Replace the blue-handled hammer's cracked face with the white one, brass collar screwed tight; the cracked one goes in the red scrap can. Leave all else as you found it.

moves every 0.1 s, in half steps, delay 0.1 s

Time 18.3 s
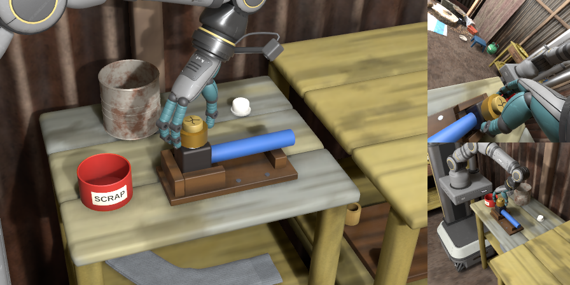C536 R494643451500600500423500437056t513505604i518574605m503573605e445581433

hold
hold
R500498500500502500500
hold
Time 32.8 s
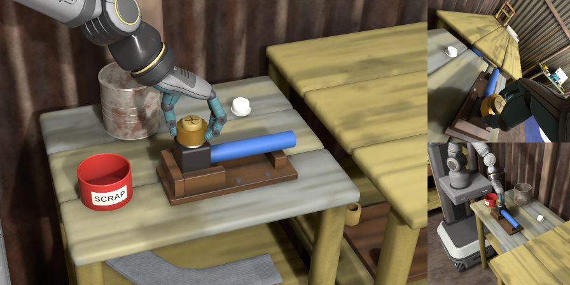C536 R493642451498600500599502513037t515515605i514565605m502563605e411555409

R503496500500430497500
R503496500500434497500
R503496500500432497500t501543480
R503496500501422499500
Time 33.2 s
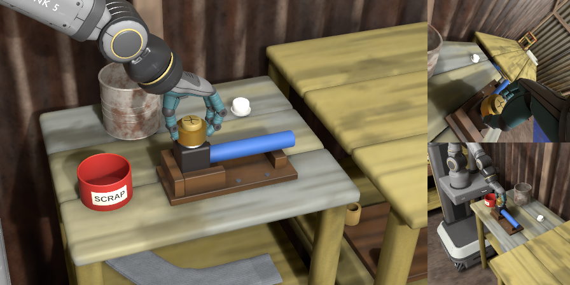C536 R493642451499600500587501550037t515515605i514565605m502563605e411555407

R503496500501410499500
R503496500503398497500
R503496500504382499500
R503494500504368499500t500543480
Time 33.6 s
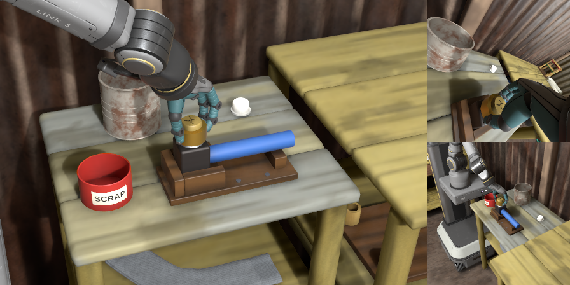C536 R493642451499600499554501584037t514515605i514565605m502563605e416556409

R503496500503358500500
R503496500503354500500e601550542
R500496500503354500500
R499496499501354501500
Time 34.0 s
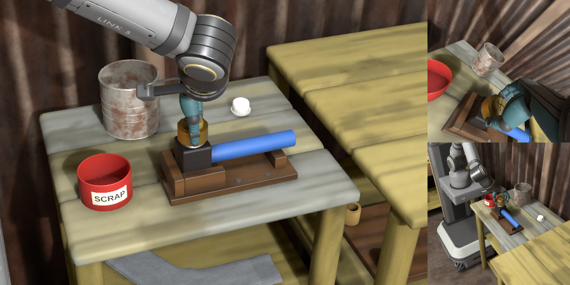C536 R494642452500600500482500598037t511515604i515565605m502563605e430561414

R499496499501354501500
R499496499499352501500
R500496497499352501500
R500496497499354501500
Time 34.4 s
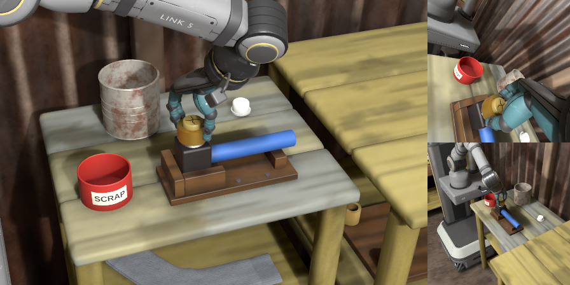C536 R494642452501600501417500556037t510515604i515565605m502564605e443571420

R499494499499354501500
R499494499499362501500e518538533
R499494499499382501500e515524507
R499494499499412501500e517514483
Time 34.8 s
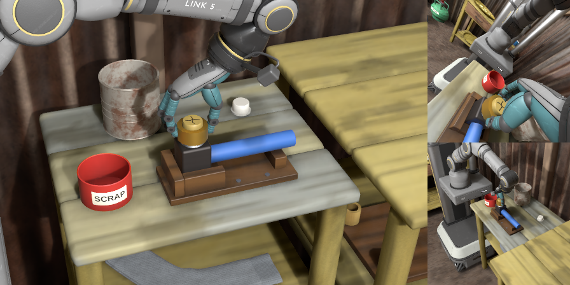C536 R494642452500600501400500491037t509515604i515565605m502564605e449580426

R501494499497446500500
R501494499
hold
hold
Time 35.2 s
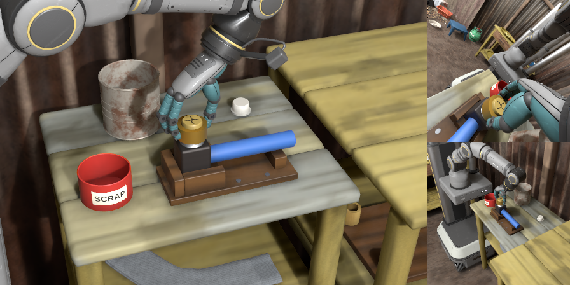C536 R494641452500600500411500454037t508515604i515565605m502564605e451582424

Rt508543481
hold
hold
hold
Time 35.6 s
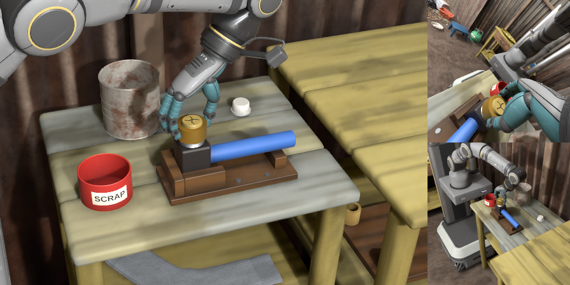C536 R494641451500600500412500453037t508515604i515565605m502564605e451582424

hold
Rt509543481m501484495
hold
hold
R499492499500510500500
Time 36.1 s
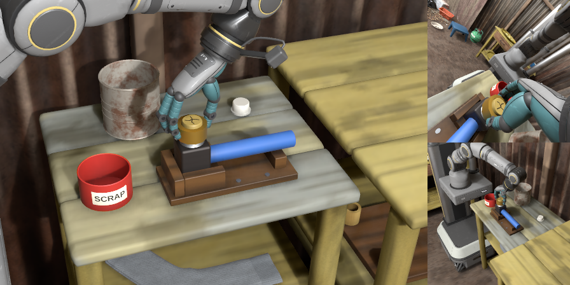C536 R494641451500600500412500453037t509515604i515565605m502564605e451582424

R499490499500522500500
R500488497500546500500
R501490499501570499500
R501492499501598499500
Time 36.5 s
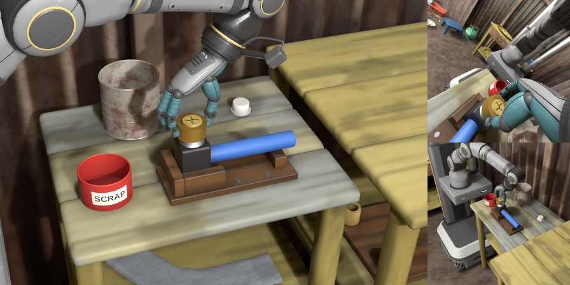C536 R493640451500600500407500462037t510515604i515565605m502564605e452581423

R501492499500620500500
R501492499501634501500
R501490499501640501500
R501490499501642501500
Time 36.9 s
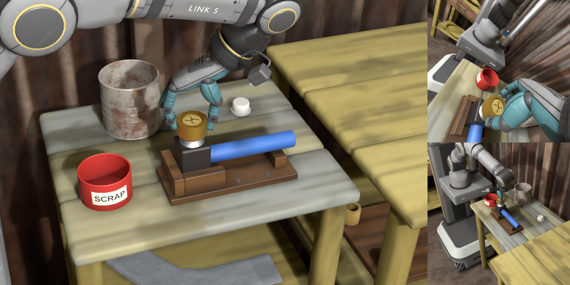C536 R494639451501600500402501520037t510515604i515565605m502564605e450577417

R499490499501640501500
R500492497501626501500
R500490497501604501500
R500480497501570501500
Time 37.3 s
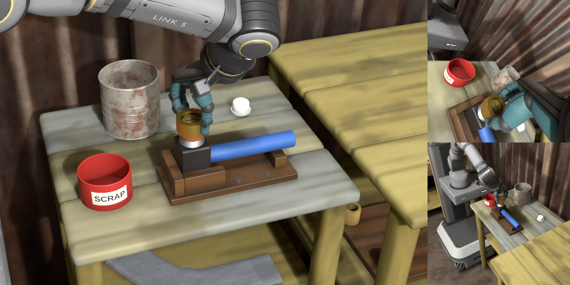C536 R494638452500600500442500581037t511515604i514565605m502563605e441567409

R501470501500538500500
R501458513500520500500
R502454531500516500500
R504464562500522500500
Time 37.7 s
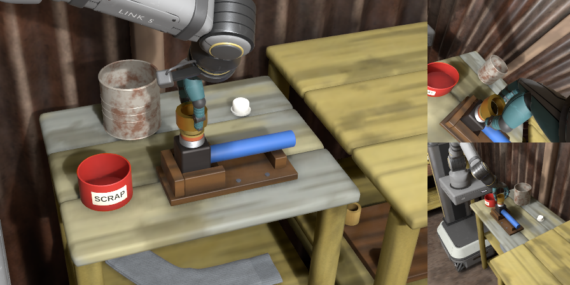C536 R494635451500600500469500595037t511515604i514565605m502563605e434562408

R506484594500528500500
R507512612500534500500
R506538616500536500500
R506564608501538499500
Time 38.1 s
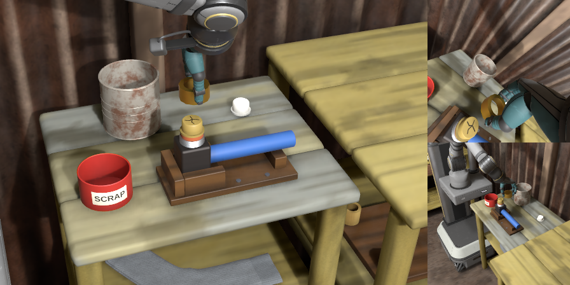C536 R494631464500600500483500599037t511515604i514565605m502563605e433562411

R505584598501538499500
R504604576501540499500
R503614558501538499500
R501614535500532500500
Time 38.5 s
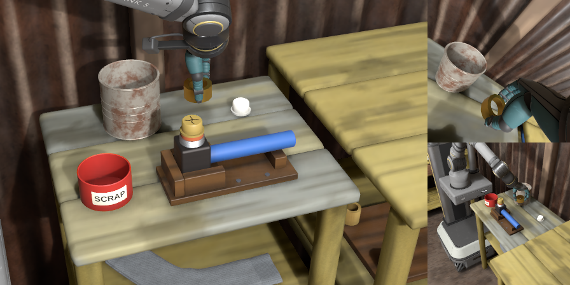C536 R495643480500600500504500600037t511515604i514565605m502563605e436565416

R501604518500526500500
R500582506
R500558500
R499532499
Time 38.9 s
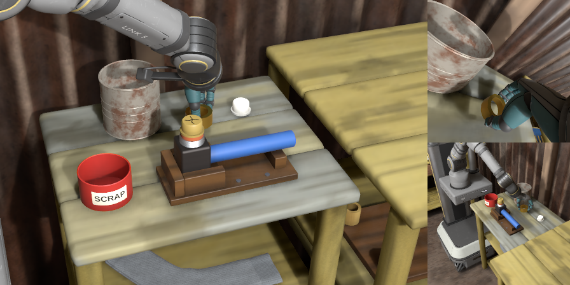C536 R496659485499600500519500598037t511515604i514565605m502563605e441570420

hold
hold
hold
hold
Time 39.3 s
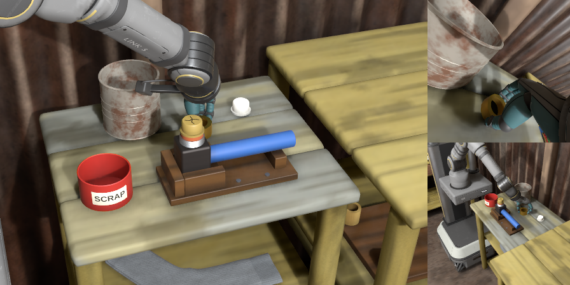C536 R495664485500600500520500598037t511515604i514565605m502563605e443571420

Rt502524494i502482496m501493498
Rt500499500i500499500m500499500
Ri499501500m500501500
Rt500499500i499502500m500502500
Ri499502500m500503500
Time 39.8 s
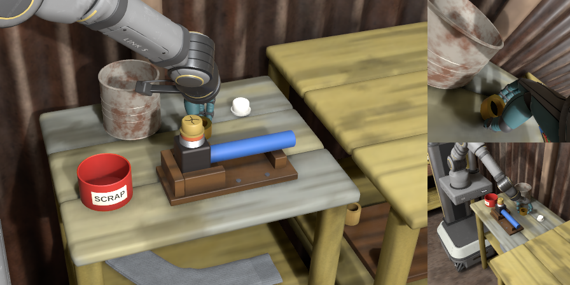C536 R495664485500600500520500598041t511512605i515566605m502563605e443571420

Rt500499500i500503500m500503500
Rt501492499i501508500m500508500
Rt502488499i502513500m501512500
Rt502491500i502510500
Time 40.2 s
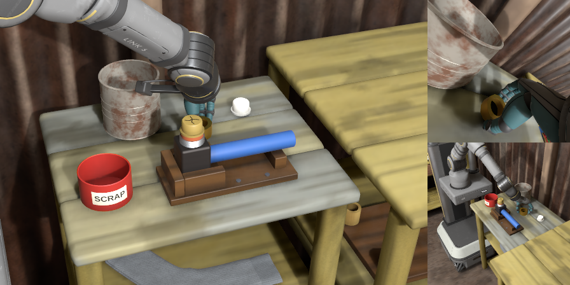C536 R495663485500600500520500598051t511507604i515572605m502570605e443571420

Rt501496500i502504500m501504500
Rt500500501i502499500m501500500
Rt500501500i501497500
Rt500501500
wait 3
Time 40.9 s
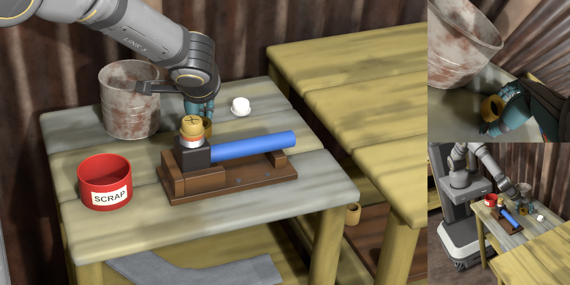C536 R495663485500600500520500598062t512502604i517577605m503576605e443571420

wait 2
R500490500
R500476500
R501450499
R502422496
R500398486500498500500
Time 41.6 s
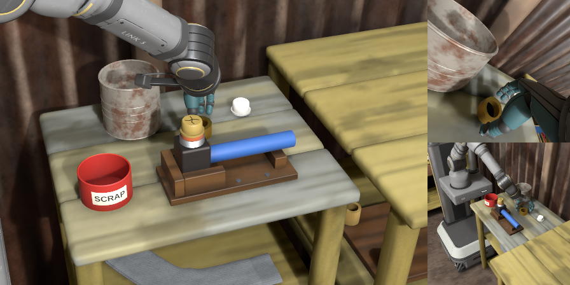C536 R495659485500600500520500598062t512502604i517577605m503576605e441570420

R498384472500496500500
R498380452500494500500
R496386432500494500500
R495398414500494500500
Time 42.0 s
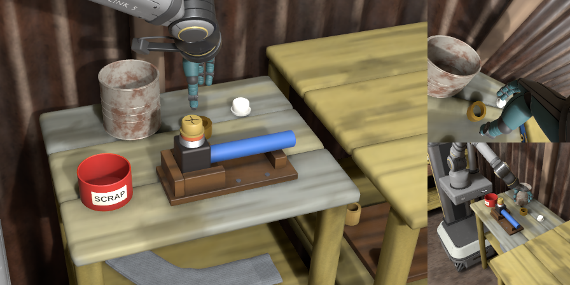C536 R495641480500600500518500598062t512502604i517577605m503576605e434564416

R494412398500494500500
R494430390499494501500
R493452385499492501500
R494476398
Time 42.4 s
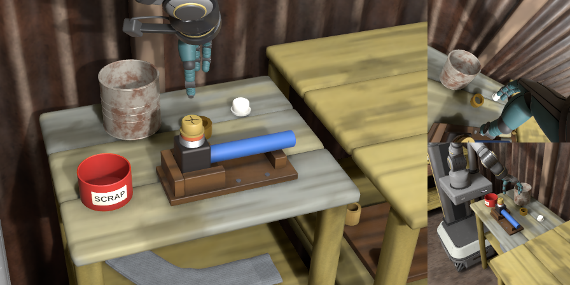C536 R494628465501600500515500599062t512502604i517577605m503576605e425559410

R495500422
R498512452
R499512476501498501500
R500506489
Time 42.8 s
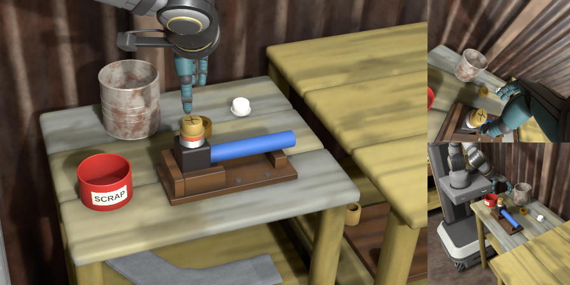C536 R493627453500600500513500599062t512502604i517577605m503576605e421557407

hold
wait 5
R503502500
hold
hold
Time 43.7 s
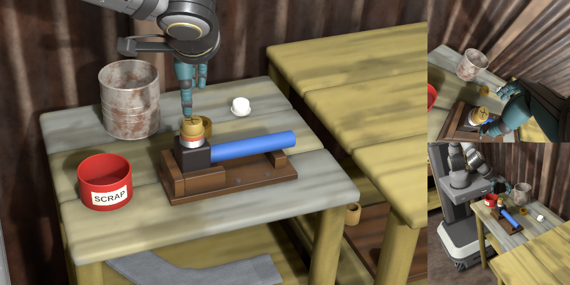C536 R493628452500600501512499599062t512502604i517577605m503576605e421557406

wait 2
Rm500499500
Rt500497500i499503500m500489497
Rt500493500i497508500m501471485
R500498500t500489499i496511499m501466469
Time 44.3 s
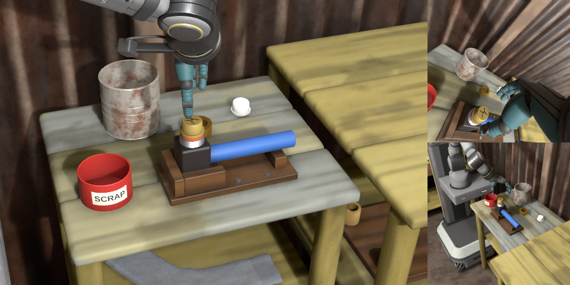C536 R494628452500600501512499599061t512502604i517577605m503573605e422557406

Rt500490499m502474462
Ri498504499m501488473
hold
Rm500499496
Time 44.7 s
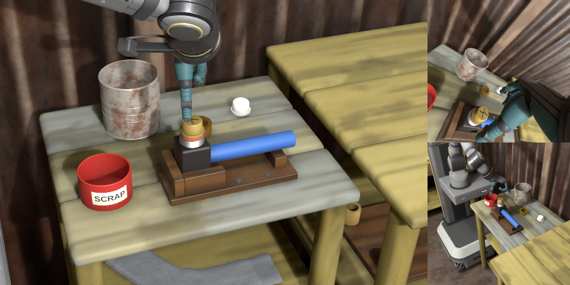C536 R494628452500600501512499599060t512490603i513589604m505537566e422557406

hold
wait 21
R501516499t500508502i500497501
R501534499497500500500t500513501i500492501
R501548499t500516501i500488501
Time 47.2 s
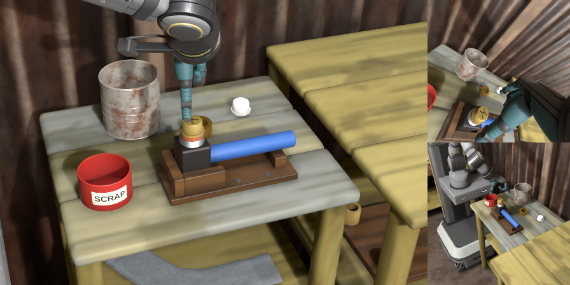C536 R494628452500600501512499599059t512490603i513587605m505536563e422557406

R501550499t500512500i500490500
R501544499500500500500t500504500
R500538497t500505500i500494499
R501524499t501513499i500493500m500500499
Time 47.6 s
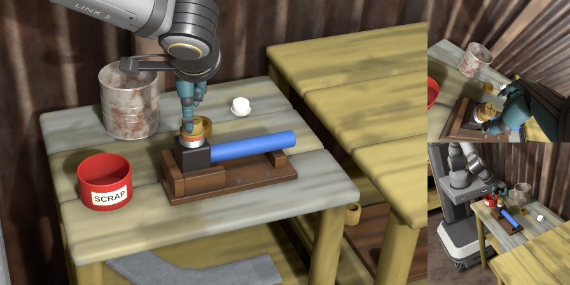C536 R494636452500600500512500599037t513506605i513574606m505536563e424558407

R501512499t500501500i499500500m501500500
Rt500503500i500495500m501500500
Rt500496500i500500499m500500501
Rm499500500
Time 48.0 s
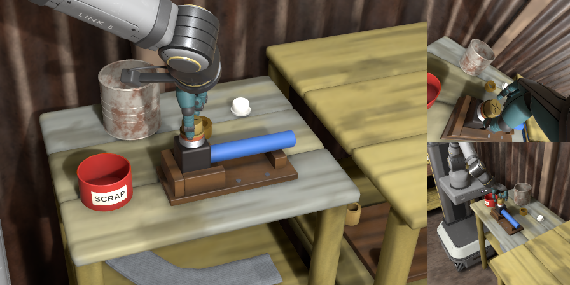C536 R494639452500600500512500599028t513511605i513568606m506536562e425559407

R500500500t500498500i500502500
Rt500503500i500497500
Rt500509500i500490500
R501500501t500512500i500488500
Rt500511500i500488500
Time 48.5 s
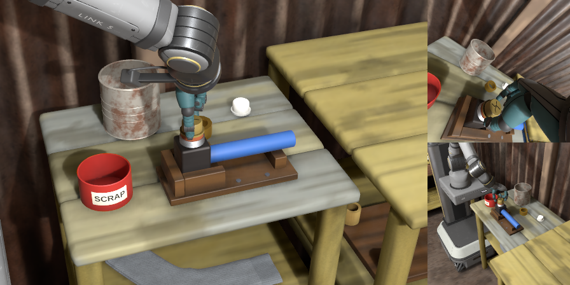C536 R494639452500600500512500599022t513515605i513563605m505536562e425559407

Rt500511500i500490500
Rt500502499i500497499
R500500500t501509497i502490497m500500498
Rt502517494i503483494m501500497
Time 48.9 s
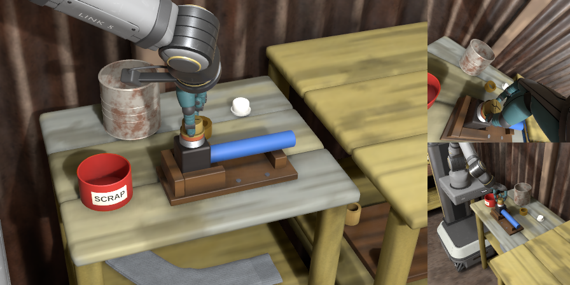C536 R494639452500600500512500599015t513520605i512558606m505536562e426559407

Rt502519494i503482494
Rt502520494i503480493m500500497
R500498500m500500497
R500488500i502480493
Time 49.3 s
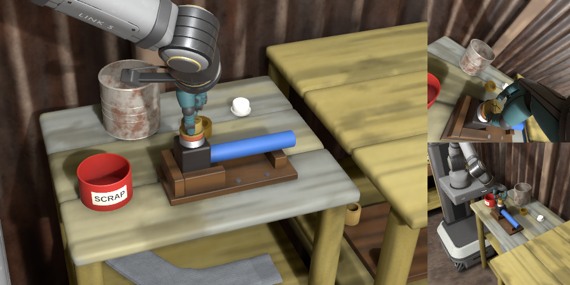C536 R494639452500600500512500599013t513521604i514557605m506536559e426559407

R497476500m500500497
R485462495500498500500
R463454491500496500500
R430464481500494500500m500500498
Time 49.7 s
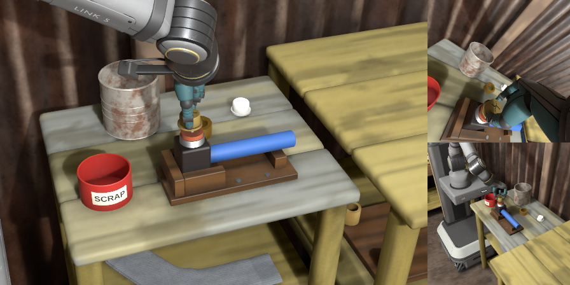C536 R493635452500600500512500599013t513521604i514556605m505536555e424558407

R400480476500492500500
R379506472500490500500
R373528472500490500500m500501499
R385550472501490501500
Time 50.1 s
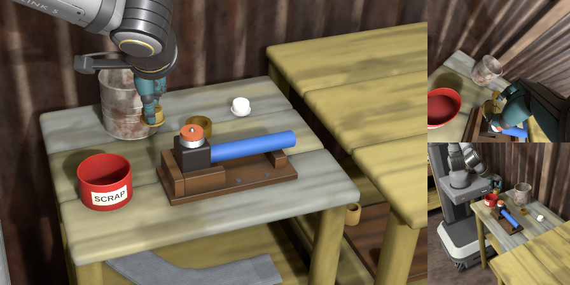C536 R477632448501600500508500600013t513521604i514556605m505537554e411555405

R402566475500490503500
R431568483
R458560491499494501500
R482540495
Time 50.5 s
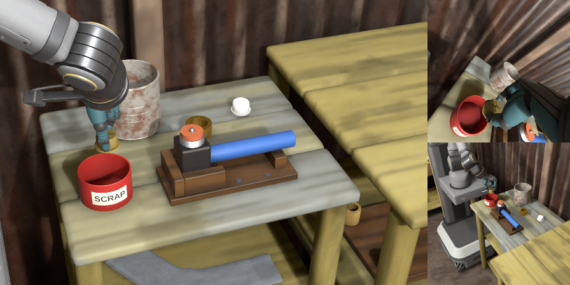C536 R462642445500600500503500600014t513521604i514556605m505537553e400554403

hold
R499508499
hold
hold
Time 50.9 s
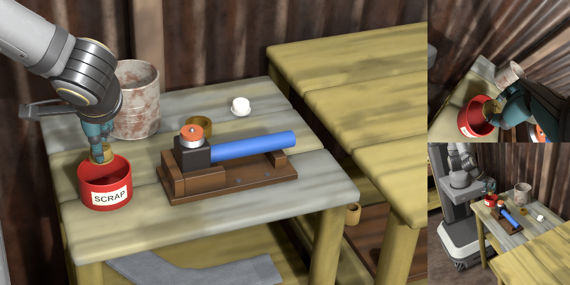C536 R461646444500600500502500600014t513521604i514556605m505537553e401554403

hold
R504516502
R507534502
R507552502
R506560500
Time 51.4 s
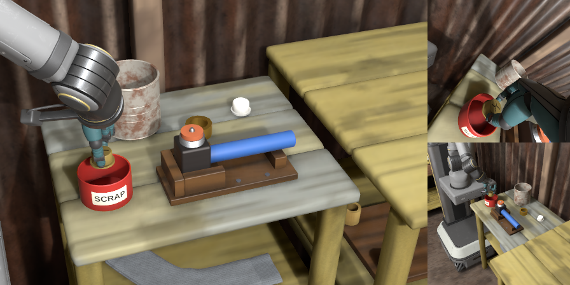C536 R461649445500600500502500600014t513521604i514556605m505537553e403554403

R504556499
R501544499
R501526499t503520494
hold
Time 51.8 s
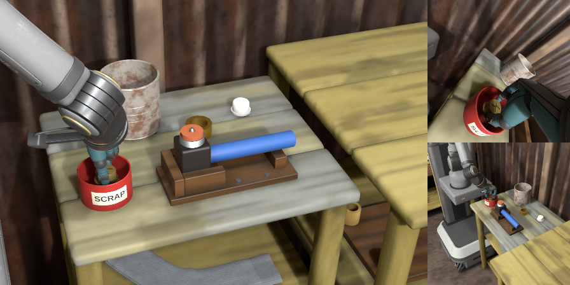C536 R462657445500600500502500600014t513521604i514556605m505537553e411555404

hold
hold
hold
Rt501510498i501490498
Rt499500500i500499500
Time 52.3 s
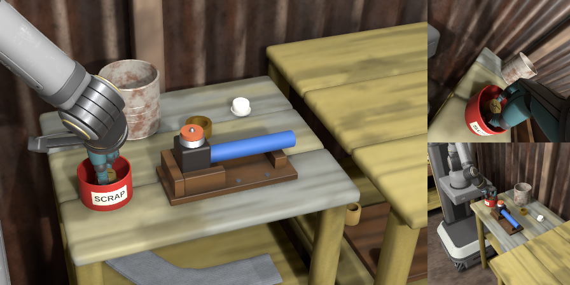C536 R462658445500600500502500600014t514521604i514556605m505537553e412555405

Rt500499500i500501500
Rt500499500i500501500
Rt500498500i500502500
Rt500498500i500502500
